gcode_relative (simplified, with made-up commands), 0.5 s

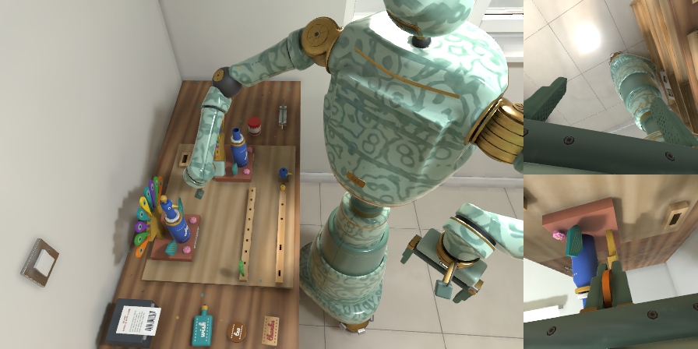R 321 -446 163, -53 -47 -71, 66 -75 1, 6. L 291 288 387, 0 0 -100, 0 -100 0, 110. Base. Camera 709 253 1126, -39 -45 -80, -71 70 -5

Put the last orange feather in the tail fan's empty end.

T1 G91 G1 X-7.4 Y-7.0 Z-5.6 A0.0 B0.0 C0.0 S6.2
